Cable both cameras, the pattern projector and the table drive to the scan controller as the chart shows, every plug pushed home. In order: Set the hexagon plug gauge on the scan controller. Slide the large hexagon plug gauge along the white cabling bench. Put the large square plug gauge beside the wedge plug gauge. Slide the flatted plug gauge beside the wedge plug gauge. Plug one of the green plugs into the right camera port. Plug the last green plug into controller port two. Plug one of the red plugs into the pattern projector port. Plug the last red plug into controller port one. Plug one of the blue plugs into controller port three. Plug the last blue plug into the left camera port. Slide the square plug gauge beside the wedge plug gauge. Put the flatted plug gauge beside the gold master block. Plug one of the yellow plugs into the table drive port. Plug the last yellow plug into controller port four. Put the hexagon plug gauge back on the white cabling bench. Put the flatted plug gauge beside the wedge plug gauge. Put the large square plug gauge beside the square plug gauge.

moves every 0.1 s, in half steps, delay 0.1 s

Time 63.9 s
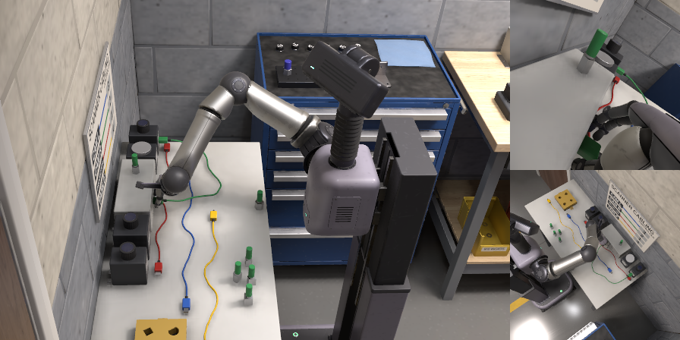C540 R440810588469595501500499600034t512517604i521564605m505563605r492535551e494730612

hold
R502494500
R502480500r500500501
R504464497t500503500i500497500m500497500
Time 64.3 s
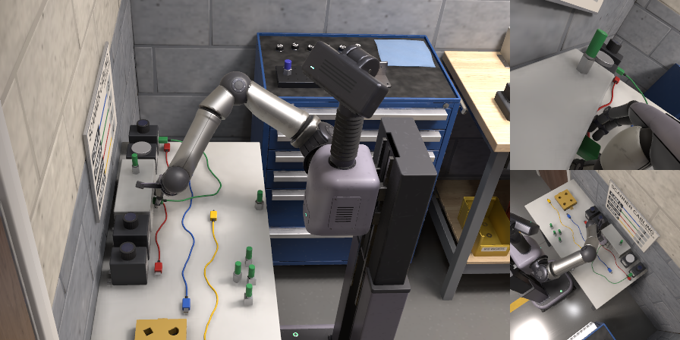C540 R440810588469595501500499600034t512516605i520563605m505563605r492534555e494729612

R516450485501502504500t501505499i500499500m500498499
R530446471503502508500t501515497i500494499m500493498r500500498
R544450443506504515500t500503499i500499500m500499500r499500500
R550458417512506522500t501511497i499494499m500495499r500500499
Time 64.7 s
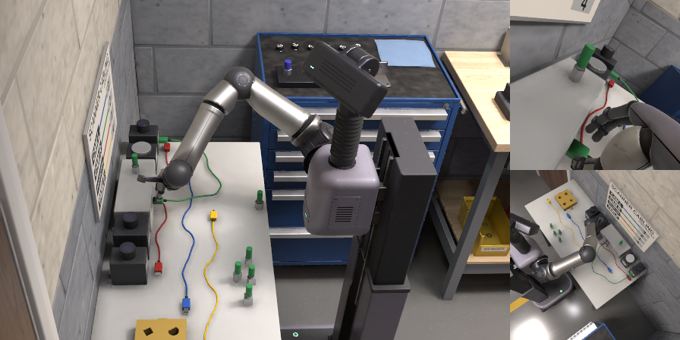C540 R442803586467594502501498600026t513521604i520561605m505560604r492534555e496725612

R549472399512510526500t500493502i500501501m500502502r500500501
R545482390513510528500m500502501
R541490386513510528500t499492502
R539496385513508530500
